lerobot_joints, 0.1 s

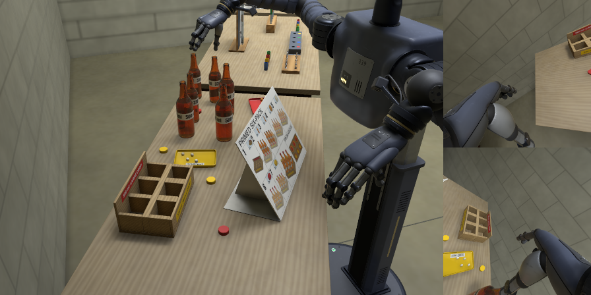R joints 90 108 -74 118 105 -50 -22, 429 -453 408, 34 -4 -94, 84 47 28, 96, tips 15 -12 123, 23 106 124, 6 106 125, -10 40 66, -22 39 59. L joints 0 74 36 126 78 -96 26, 403 412 400, 0 0 -100, -100 0 0, 96, tips 15 12 123, 21 -106 124, 4 -106 125, -13 -107 122, -28 -104 102. Torso joints 801. Base. Camera 848 918 903, -27 -79 -54, -94 34 -2
{"right_j1.pos": 89.6, "right_j2.pos": 108.5, "right_j3.pos": -73.7, "right_j4.pos": 118.3, "right_j5.pos": 105.3, "right_j6.pos": -49.9, "right_j7.pos": -22.4, "right_grip.pos": 100, "right_thumb_x.pos": 15.1, "right_thumb_y.pos": -12.3, "right_thumb_z.pos": 123.0, "right_index_x.pos": 23.3, "right_index_y.pos": 105.6, "right_index_z.pos": 124.3, "right_middle_x.pos": 6.2, "right_middle_y.pos": 106.3, "right_middle_z.pos": 125.3, "right_ring_x.pos": -9.9, "right_ring_y.pos": 39.9, "right_ring_z.pos": 66.1, "right_little_x.pos": -21.6, "right_little_y.pos": 38.6, "right_little_z.pos": 59.5, "left_j1.pos": -0.3, "left_j2.pos": 74.0, "left_j3.pos": 36.1, "left_j4.pos": 126.2, "left_j5.pos": 78.5, "left_j6.pos": -95.6, "left_j7.pos": 26.1, "left_grip.pos": 100, "left_thumb_x.pos": 15.0, "left_thumb_y.pos": 12.0, "left_thumb_z.pos": 123.1, "left_index_x.pos": 21.1, "left_index_y.pos": -105.6, "left_index_z.pos": 124.2, "left_middle_x.pos": 3.9, "left_middle_y.pos": -106.2, "left_middle_z.pos": 125.3, "left_ring_x.pos": -12.6, "left_ring_y.pos": -106.9, "left_ring_z.pos": 121.5, "left_little_x.pos": -28.1, "left_little_y.pos": -104.4, "left_little_z.pos": 102.2, "t1.pos": 801.4, "forward.pos": 0.0, "left.pos": 0.0, "turn_left.pos": 0.0}

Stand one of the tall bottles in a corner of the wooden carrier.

{"right_j1.pos": 92.3, "right_j2.pos": 109.9, "right_j3.pos": -77.4, "right_j4.pos": 117.6, "right_j5.pos": 107.3, "right_j6.pos": -57.3, "right_j7.pos": -23.3, "right_grip.pos": 100, "right_thumb_x.pos": 14.9, "right_thumb_y.pos": -12.0, "right_thumb_z.pos": 123.1, "right_index_x.pos": 23.1, "right_index_y.pos": 105.6, "right_index_z.pos": 124.2, "right_middle_x.pos": 6.2, "right_middle_y.pos": 106.3, "right_middle_z.pos": 125.3, "right_ring_x.pos": -9.9, "right_ring_y.pos": 39.6, "right_ring_z.pos": 65.9, "right_little_x.pos": -20.7, "right_little_y.pos": 38.8, "right_little_z.pos": 59.1, "left_j1.pos": -0.4, "left_j2.pos": 74.0, "left_j3.pos": 36.1, "left_j4.pos": 126.3, "left_j5.pos": 78.4, "left_j6.pos": -95.6, "left_j7.pos": 26.1, "left_grip.pos": 100, "left_thumb_x.pos": 15.0, "left_thumb_y.pos": 12.0, "left_thumb_z.pos": 123.1, "left_index_x.pos": 21.1, "left_index_y.pos": -105.6, "left_index_z.pos": 124.2, "left_middle_x.pos": 3.9, "left_middle_y.pos": -106.2, "left_middle_z.pos": 125.3, "left_ring_x.pos": -12.6, "left_ring_y.pos": -106.9, "left_ring_z.pos": 121.5, "left_little_x.pos": -28.1, "left_little_y.pos": -104.4, "left_little_z.pos": 102.2, "t1.pos": 801.9, "forward.pos": 0.1, "left.pos": 0.0, "turn_left.pos": 0.0}
